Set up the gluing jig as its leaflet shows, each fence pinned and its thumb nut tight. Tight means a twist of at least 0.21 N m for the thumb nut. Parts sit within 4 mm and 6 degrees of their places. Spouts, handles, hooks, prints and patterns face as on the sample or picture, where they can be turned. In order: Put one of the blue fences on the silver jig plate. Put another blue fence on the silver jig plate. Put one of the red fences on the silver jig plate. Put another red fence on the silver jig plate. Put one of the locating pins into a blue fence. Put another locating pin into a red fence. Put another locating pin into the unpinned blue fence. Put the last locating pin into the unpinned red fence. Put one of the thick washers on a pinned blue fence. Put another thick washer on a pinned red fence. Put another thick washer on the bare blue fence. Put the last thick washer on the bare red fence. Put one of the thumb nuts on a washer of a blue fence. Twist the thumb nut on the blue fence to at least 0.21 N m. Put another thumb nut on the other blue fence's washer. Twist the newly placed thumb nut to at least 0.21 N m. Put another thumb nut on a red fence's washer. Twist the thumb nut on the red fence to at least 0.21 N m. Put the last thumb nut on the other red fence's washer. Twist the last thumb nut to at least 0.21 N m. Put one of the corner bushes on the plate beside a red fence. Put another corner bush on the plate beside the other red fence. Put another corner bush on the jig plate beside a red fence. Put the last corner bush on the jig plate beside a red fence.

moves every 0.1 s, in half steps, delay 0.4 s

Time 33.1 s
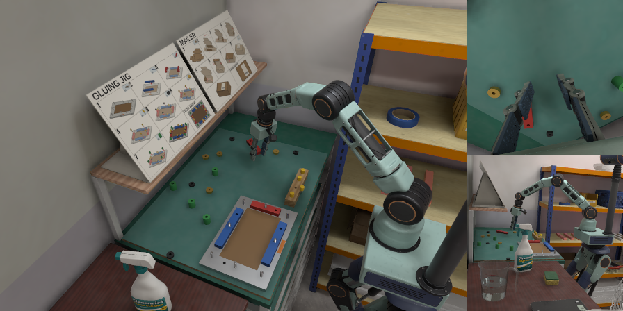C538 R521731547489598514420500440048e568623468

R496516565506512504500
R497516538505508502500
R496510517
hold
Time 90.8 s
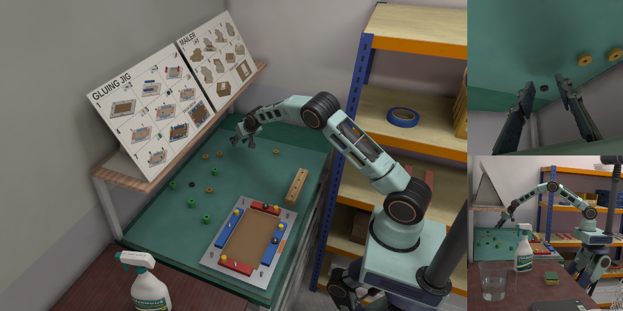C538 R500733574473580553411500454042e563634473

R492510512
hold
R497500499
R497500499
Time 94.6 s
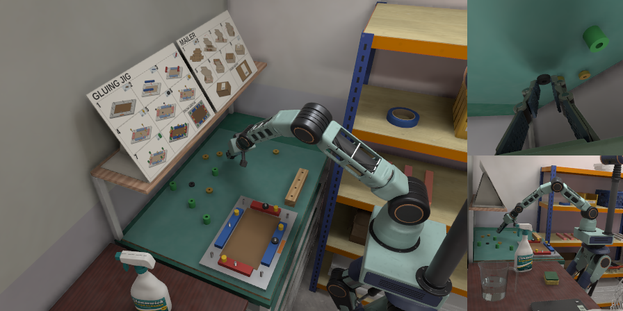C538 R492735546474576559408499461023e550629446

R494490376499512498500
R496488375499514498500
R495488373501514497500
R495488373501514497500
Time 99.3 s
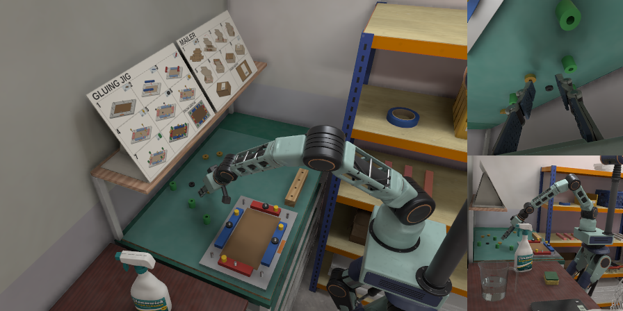C538 R467731490463581546423501436042e551623411

R470522552498474501500
R484526529498486501500
R491518510498494501500
hold
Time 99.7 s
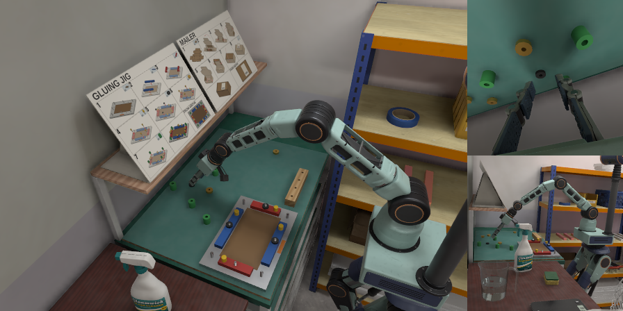C538 R456732508453583531446501416042e553626445

hold
hold
R496514502
R493526503
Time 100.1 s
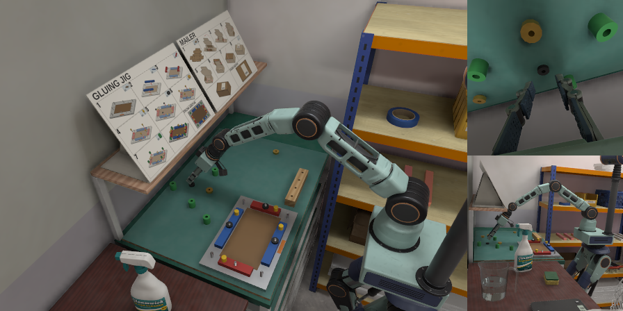C538 R452736514451583526454500411042e553633458

R489532505
R487532506
R491528504
R493520503
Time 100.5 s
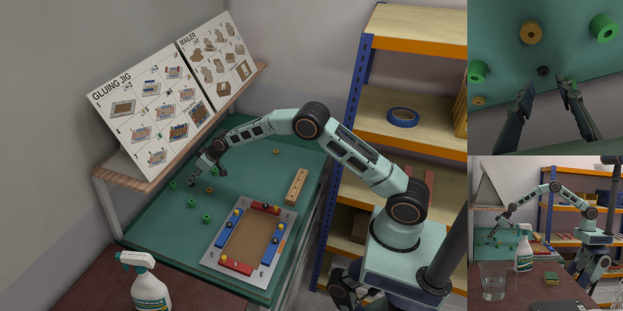C538 R452738514451583526454500411042e553633459

R496508502
hold
hold
R500500500500500500460
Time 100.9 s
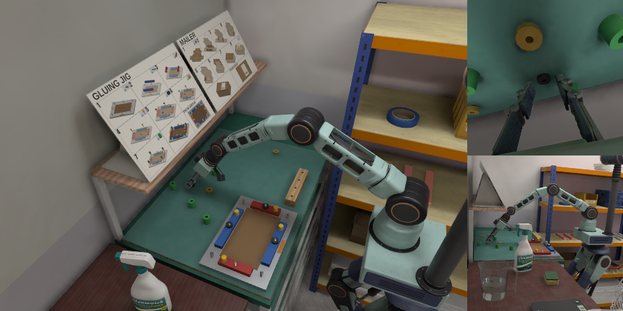C538 R450744515451583526454500411042e550639460

R500500500500500500460
R500500500500500500460
hold
hold
hold
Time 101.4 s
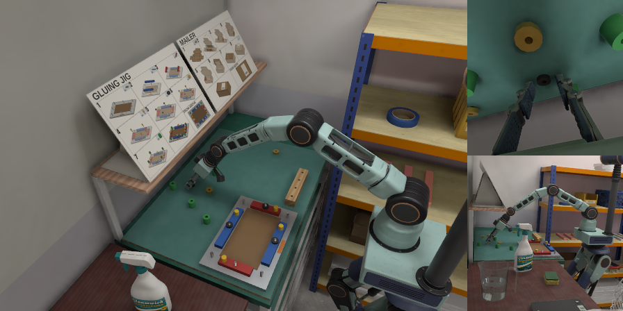C538 R449745515451583526454500411040e550640460

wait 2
R507482497
R515460489
R527440473
R537434455500502500500
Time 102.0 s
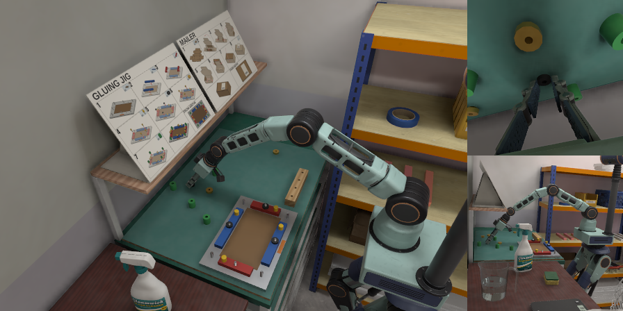C538 R449745515451583526454500411025e550640460

R543436438500506500500
R543448424499508498500
R544460411499508498500
R546470404499508498500
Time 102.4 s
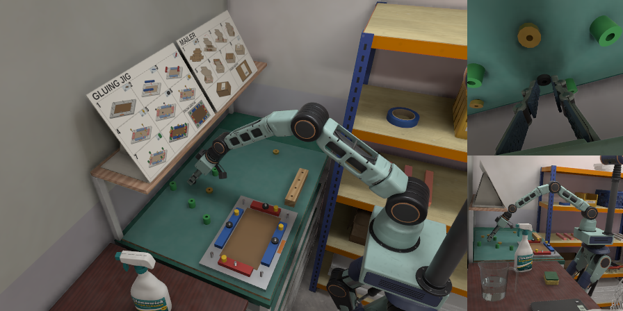C538 R453737513450583526454500411025e553632458

R544478400499510498500
R542486397499512498500
R542490390499512498500
R542494390501510497500
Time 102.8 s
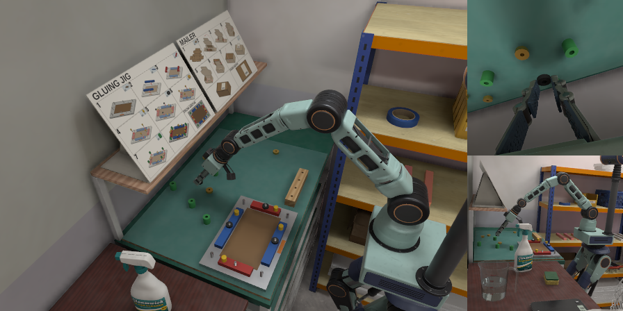C538 R462725497451582528450499414025e560616443

R543498388501512497500
R542502386499512498500e531498380
R541502388500512500500e537504384
R541502388500512500500e544508389
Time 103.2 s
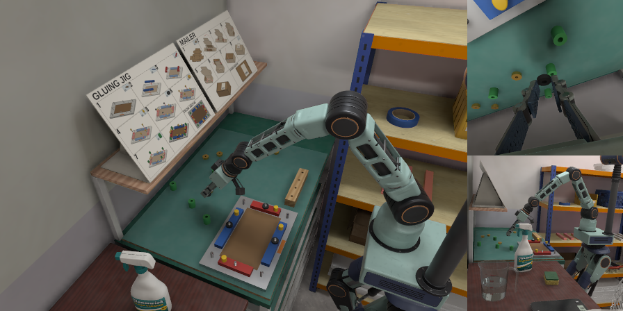C538 R472721475453583531443499418025e566608422

R541502388501512497500
R543504388501510497500
R539508394500510500500
R536514402499510498500
